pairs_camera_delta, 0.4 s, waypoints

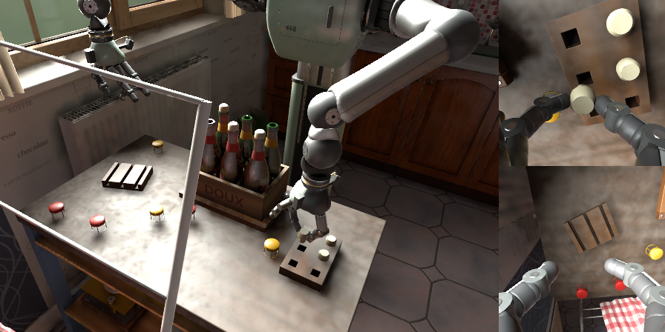R -382 -207 1023, 0 83 56, 88 26 -39, 45, tips 0 -32 145, 23 103 129, 0 31 146, -23 102 129. L 130 155 867, -7 81 59, 63 49 -60, 21, tips 0 21 144, 23 -85 142, 0 -18 146, -23 -86 141. Base. Camera 702, 5 -82 -57

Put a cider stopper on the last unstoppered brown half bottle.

R: position x=+0 y=+0 z=+0 grip=+1 thumb thumb_x=+0 thumb_y=+0 thumb_z=+0 index index_x=+0 index_y=+0 index_z=-1 middle middle_x=+0 middle_y=+0 middle_z=+0 ring ring_x=+0 ring_y=+0 ring_z=+0 | L: position x=-47 y=-72 z=-33 rotation rx=+0.1 ry=-0.9 rz=-1.0 grip=-15 thumb thumb_x=+0 thumb_y=-8 thumb_z=-3 index index_x=+0 index_y=+4 index_z=+2 middle middle_x=+0 middle_y=+11 middle_z=-4 ring ring_x=+0 ring_y=+7 ring_z=+3 | base forward=+0 left=+0 turn_left=+0.0
